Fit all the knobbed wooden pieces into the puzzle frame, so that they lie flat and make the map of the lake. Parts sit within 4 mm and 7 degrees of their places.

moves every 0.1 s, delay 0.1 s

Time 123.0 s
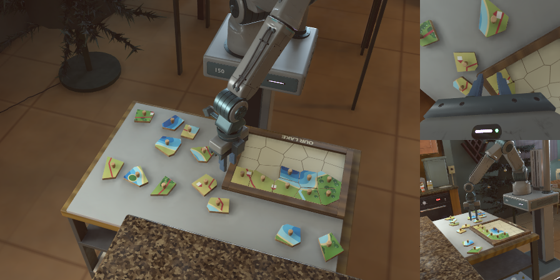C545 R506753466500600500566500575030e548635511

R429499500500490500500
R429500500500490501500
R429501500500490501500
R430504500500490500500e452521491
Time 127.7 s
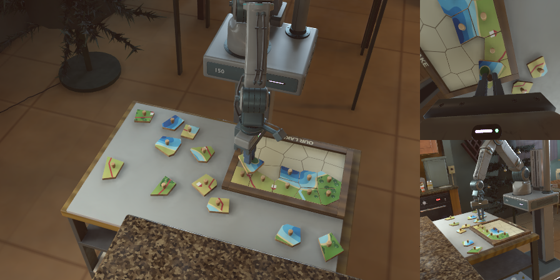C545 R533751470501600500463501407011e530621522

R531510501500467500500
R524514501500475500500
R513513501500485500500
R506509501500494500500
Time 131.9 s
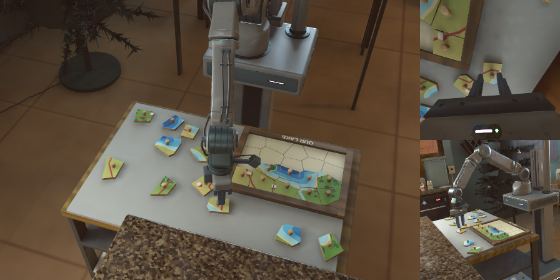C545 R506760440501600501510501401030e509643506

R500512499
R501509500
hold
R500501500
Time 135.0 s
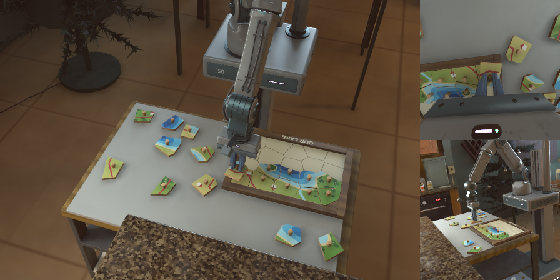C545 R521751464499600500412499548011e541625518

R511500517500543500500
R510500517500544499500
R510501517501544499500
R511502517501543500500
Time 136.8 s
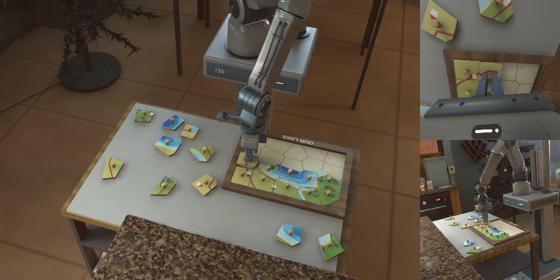C545 R529758478500600502514498599011e557628520

R500503500
R500504500
R500505500
R500506500499500500500
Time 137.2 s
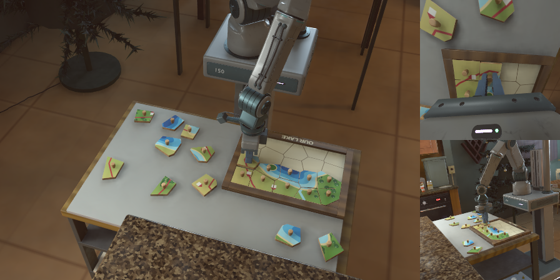C545 R529760478500600502514498599011e557629519

R499506500
R499505500
hold
hold
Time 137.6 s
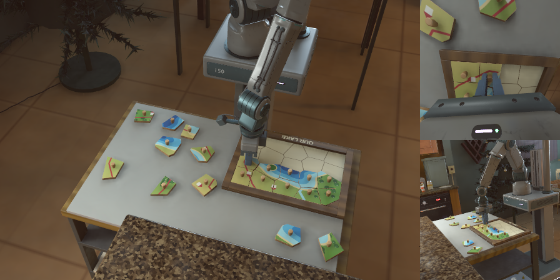C545 R529762478500600501514499599011e556629518

R500501500500500500519
hold
hold
hold
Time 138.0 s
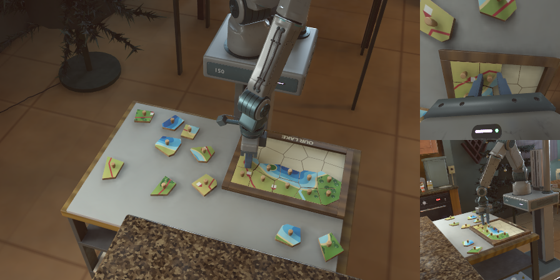C545 R529762478500600501514499599030e556630518

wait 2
R500495500
R500490499500499500500
R503485495500497500500
R508483488500493500500
R518484473500483501500
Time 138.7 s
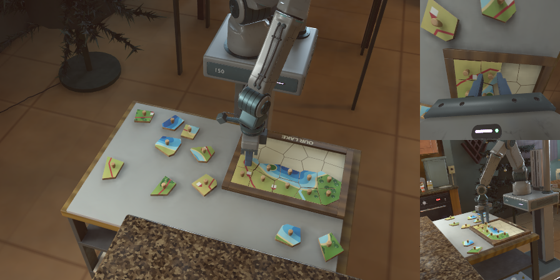C545 R530757477500600501510499599030e558627521

R529487458500473502500
R537493446500467503500
R540498441499464503500
R540500439498462503500
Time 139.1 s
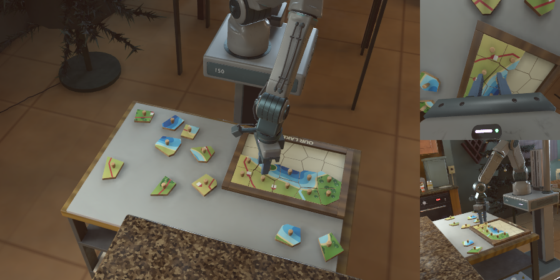C545 R545753455496600500465499593030e564634517

R540500439498462503500
R541500438498462502500e506536479
R541501438497462502500
R540505440497463501500
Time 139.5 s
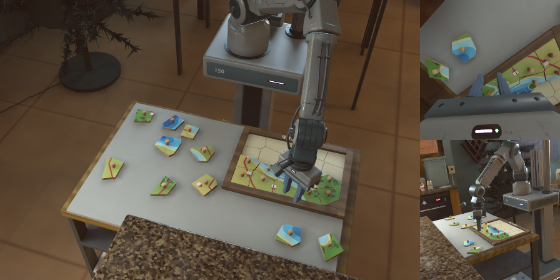C545 R561753433494600495425499566030e567649509

R538508443497465501500
R531513452497471500500
R524516464497478500500
R513516480498488499500
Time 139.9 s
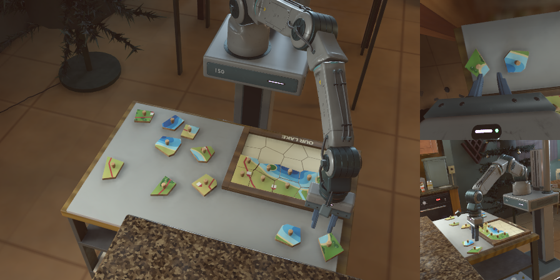C545 R576757412497599490403499525030e564671499

R505516492499495499500
R501512498
R500509499
R500505499
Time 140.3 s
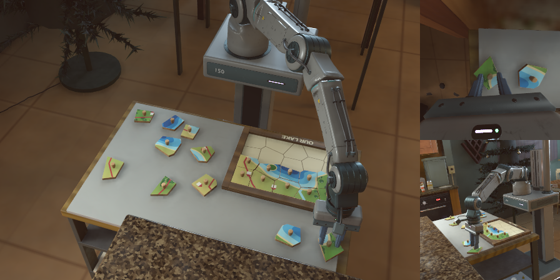C545 R579763408498599488402500518030e563678497

R499502500
hold
hold
R500500500500500500470
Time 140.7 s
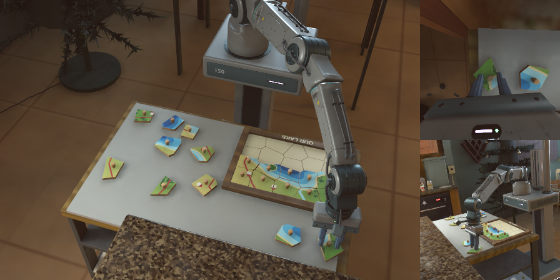C545 R578764408498599488402500518030e563678497

hold
hold
hold
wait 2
R500494500
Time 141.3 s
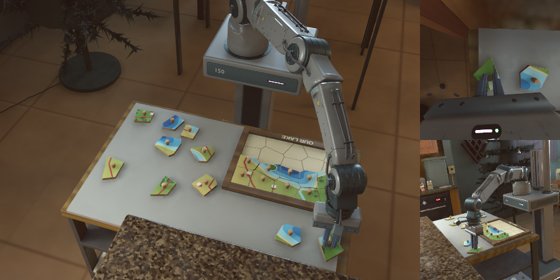C545 R578764408498599488402500518011e563678497

R500486501
R501477506500498500500
R502473513500496500500
R506476528500491500500
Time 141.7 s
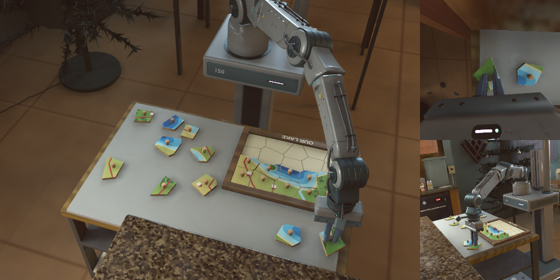C545 R579756410499599488401500515011e564669500

R510482544500485500500
R514490557500481500500
R515496563501479501500e510447533
R514501566501478501500e507455531
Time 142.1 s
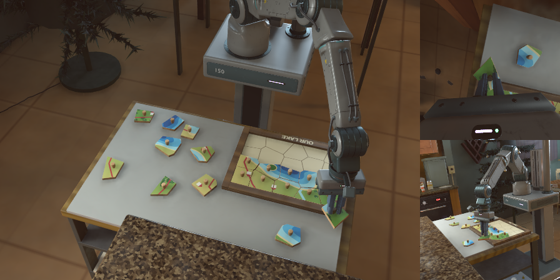C545 R584751435502599487401500485011e568644512

R514502565501478501500
R514503565501479500500
R514506562501480500500
R511511553501483500500
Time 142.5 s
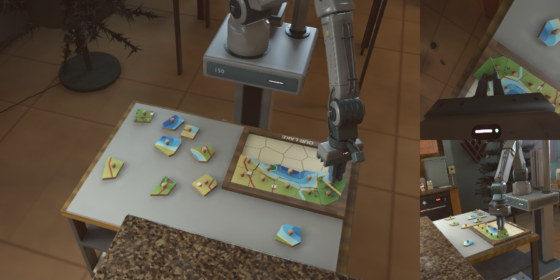C545 R589752459505599488409500459011e568629523

R508514540501487500500
R505513523501492500500
R502509510
R500506502
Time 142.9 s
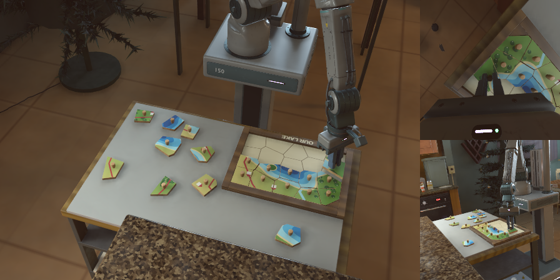C545 R591757471507599490415500447011e568627525

R500503500500500500500
hold
hold
hold
hold
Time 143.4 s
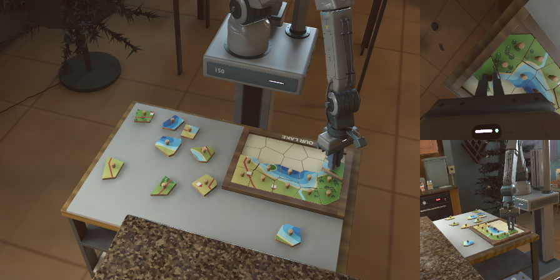C545 R591758471507599490415500447011e568628525

hold
R500501500
R500502500
R500503500
R500504500
R500505500
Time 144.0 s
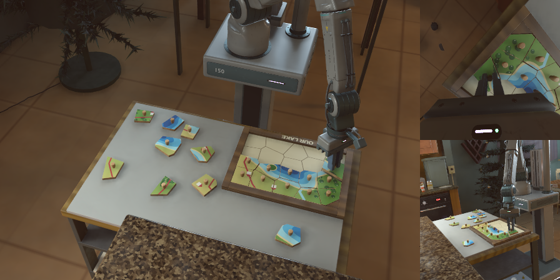C545 R591759471507599490415500447011e568629524

R500506499
R500506499
R500505499
hold
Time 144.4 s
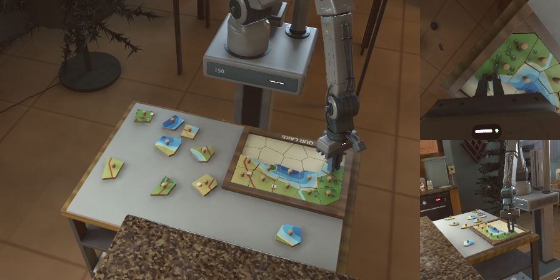C545 R592761470507599490415500447011e569630523

hold
R500501500500500500519
hold
hold
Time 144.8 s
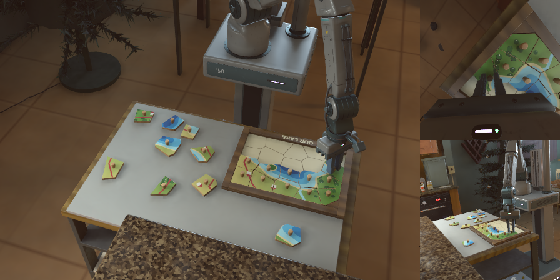C545 R592762470507599490415501447030e568631522

R499499500
hold
hold
hold
R500496500
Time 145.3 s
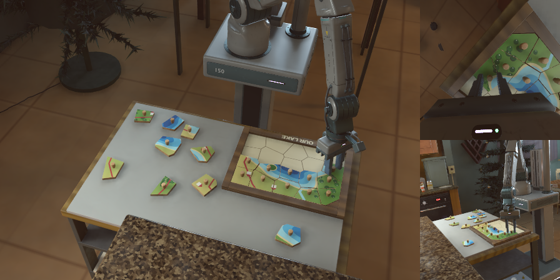C545 R591762470507599490415500447030e568630523

R500491500500499500500
R497485496500497500500
R492483489501493500500
R481484475501485501500
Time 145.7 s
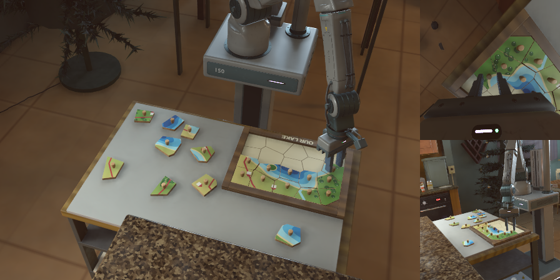C545 R590756468507599491418501443030e566628523

R471488461502476502500
R464494451503470503500
R461498446502466503500e467526468
R459500445502465503500e469532469
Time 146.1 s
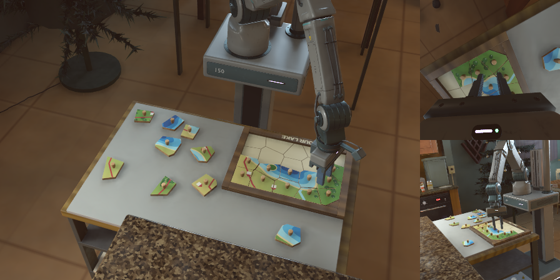C545 R577753449506600497447500415030e552634512

R459501445502465503500e471537469
R459505445501466503500
R461509447500467503500
R468513456500473503500
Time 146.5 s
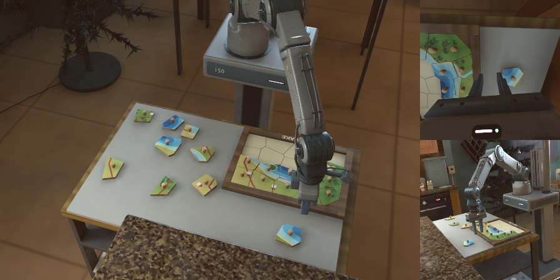C545 R560755426502600502494502400030e541652499

R477515468499480502500
R489516482499489501500
R496515493
R500512498499499500500
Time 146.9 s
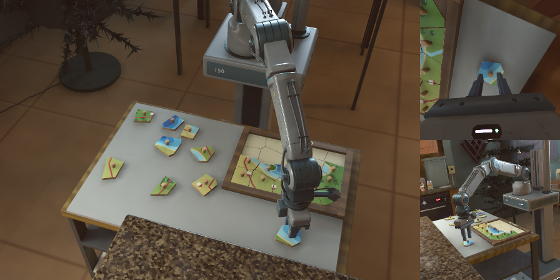C545 R554762417501600502513502401030e538666494

R500508499
R500504500
hold
hold
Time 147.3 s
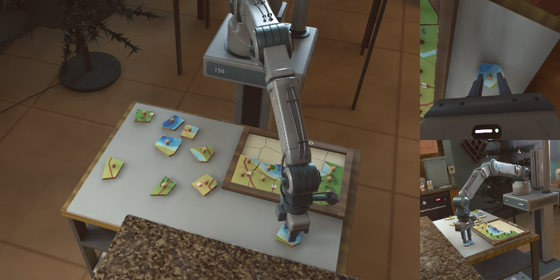C545 R554764416501600501514501401030e538667494

hold
R500500500500500500470
hold
hold
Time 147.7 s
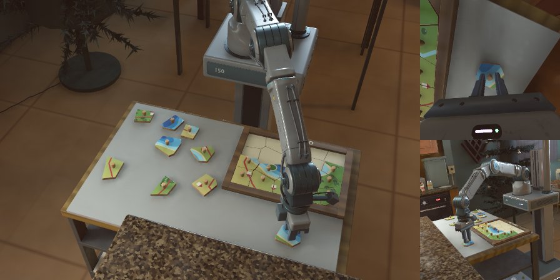C545 R554764416501600501513501401011e538667494

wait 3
R500493500
R501486501500501500500
R501478503500504500500
R502475507500508500500
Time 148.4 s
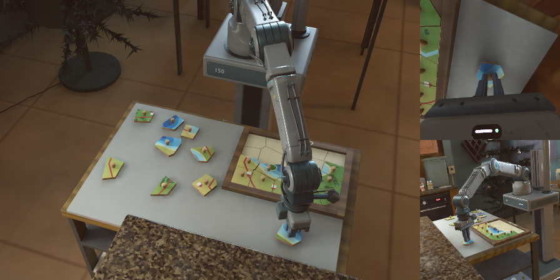C545 R554760417501600501512501401011e538663495

R506476513500519500500
R509482521500530500500
R511490527500537500500
R512497529500541500500
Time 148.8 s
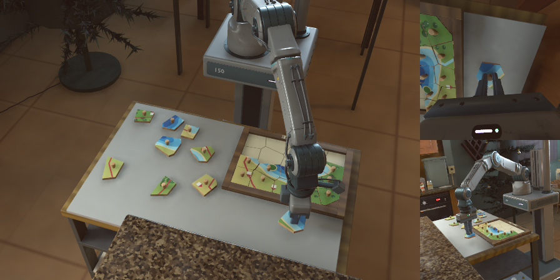C545 R557751423501600500480500402011e541650501

R512500530501542500500
R513500530501543500500
R512499530500543500500e524479518
R512500530500543500500e525480520
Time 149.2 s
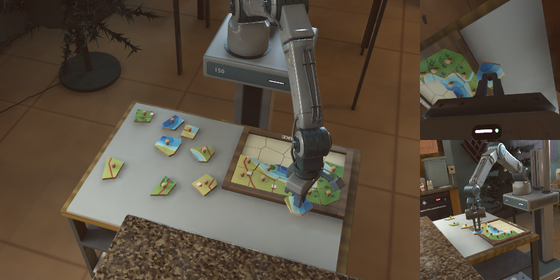C545 R562751436500600500427501432011e550640508

R513500530500542500500
R513500530500542500500
R512499530500542500500
R512500531500543500500
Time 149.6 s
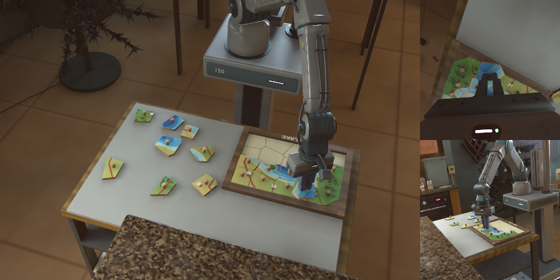C545 R567751449500600499401500487011e559633516

R512500530500543500500
R513500530501543500500
R513500530501542500500
R512500530500542500500
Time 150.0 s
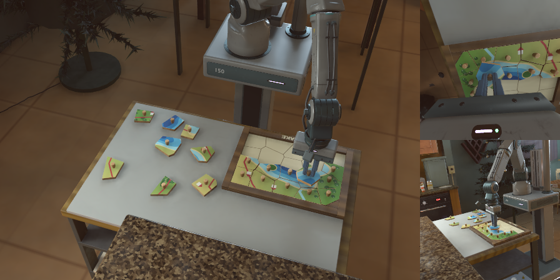C545 R572751462499600500412499548011e569629524

R512502530500542500500
R512505529501541499500e523498519
R510510524500534499500
R508514518500526500500
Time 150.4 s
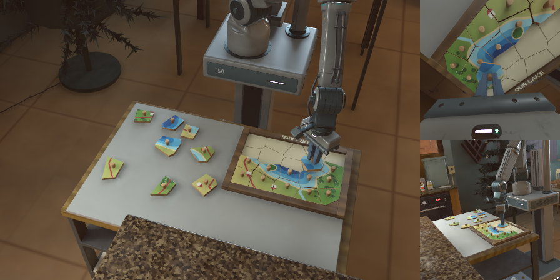C545 R576753474500600501454499589011e577628532

R504513511500515500500
R502509504500506500500
R500505501
R500503500
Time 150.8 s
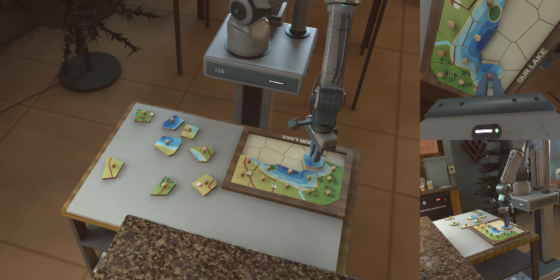C545 R578757478499600500472499596011e580630532

R500501500500500500500
hold
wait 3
R499501500
R499502500
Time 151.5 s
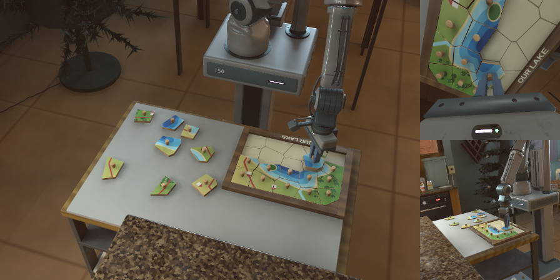C545 R578758478499600500472499596011e580630532

R500503500
R500504500500501500500
R500505500
R500506500
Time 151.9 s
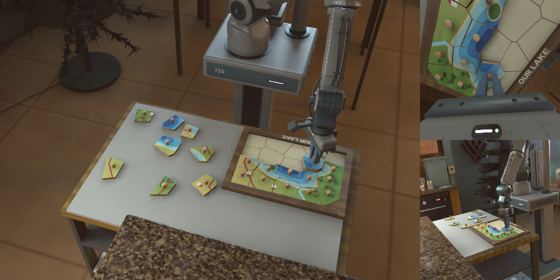C545 R578759478499600501473499596011e580631531

R500505500
R500505499
hold
hold
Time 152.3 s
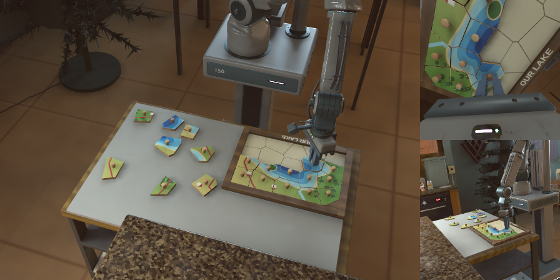C545 R578762478499600501473499596011e581632530

hold
R500500500500500500519
hold
hold
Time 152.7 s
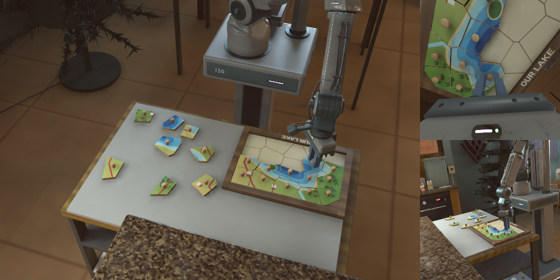C545 R578762478499600501473499596030e581632530

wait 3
R500495501
R499490501
R495485503
R487483505500501500500
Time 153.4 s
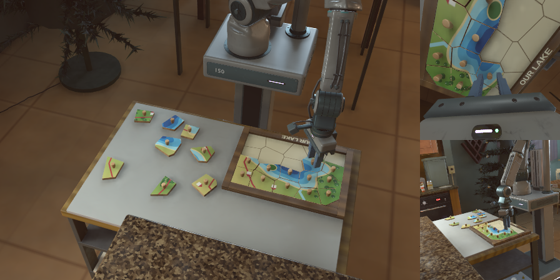C545 R578759478499600501473499596030e580630532

R472484512500503500500
R457488519500504500500
R446493523500505500500
R441497525500505500500
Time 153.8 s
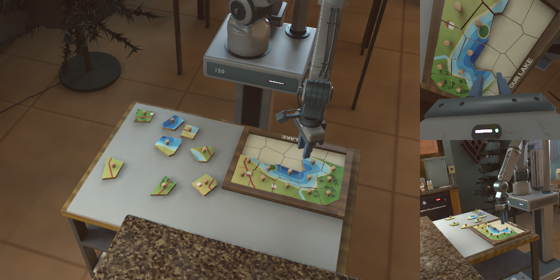C545 R564753483500600500477500597030e570622534

R439500527501506500500
R439501527501506500500
R439500527500506500500
R439500527500506500500
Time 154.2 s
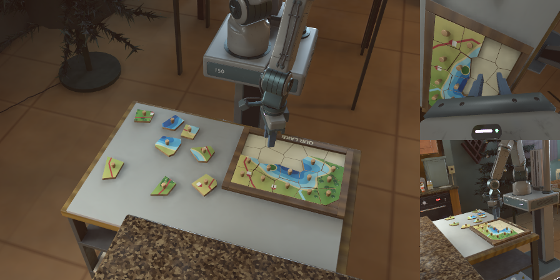C545 R538753494500600501485499599030e553616532

R439500527500506501500
R439500527500505501500
R440500527501505500500e460497499
R439500527501506500500e460499500
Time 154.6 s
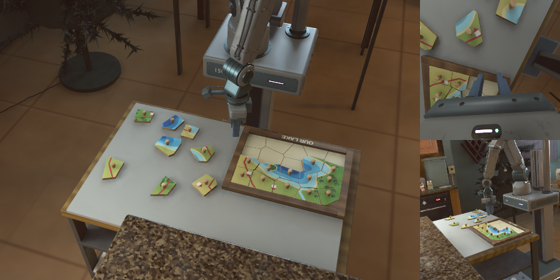C545 R513753504500600500493500600030e534613531

R439501527500506500500e459500501
R440501527500506500500e458502502
R440504527500506501500
R443508525500505501500
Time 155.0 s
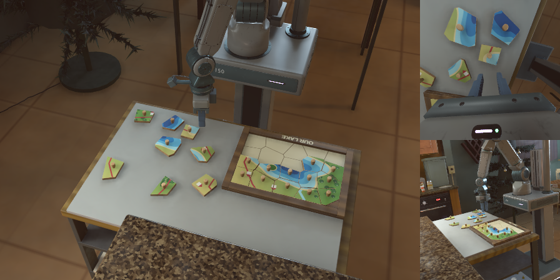C545 R487753515501600500502500600030e516614531

R454513521501504500500
R466516515501503500500
R482516508
R493515503
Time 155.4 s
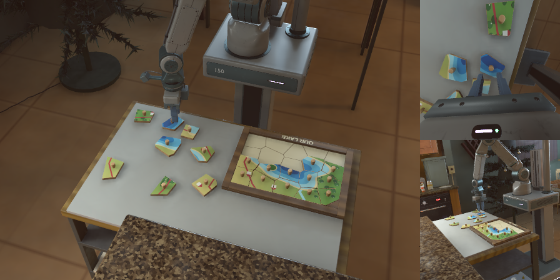C545 R469759522501600501507499600030e501620530

R499512500
R500509499
hold
hold
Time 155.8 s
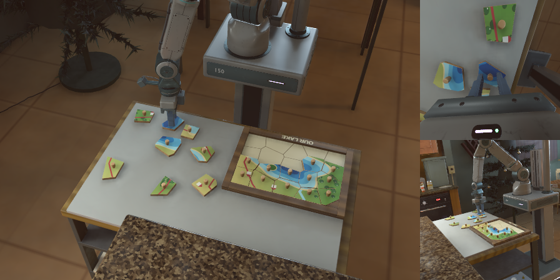C545 R468763522501600501507499600030e498622529

hold
hold
R500500500500501500470
hold
hold
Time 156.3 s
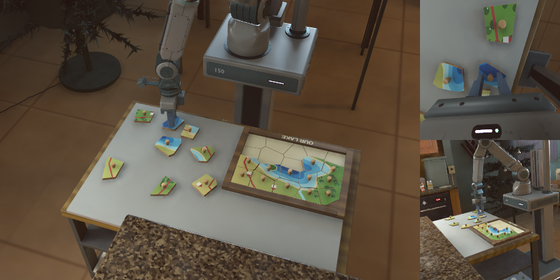C545 R468763522500600501508499600014e498622529

hold
hold
hold
R500494501
R501487500500499500500
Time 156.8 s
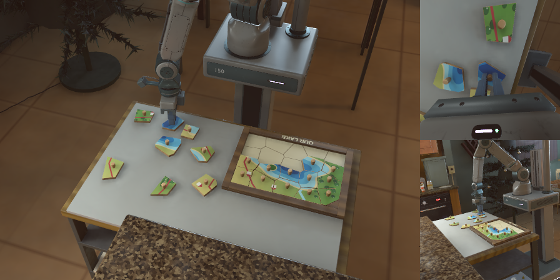C545 R468762523500600501508499600011e499621529

R505479498500497500500
R512475494500493500500
R527477487500485500500
R542483479500476500500
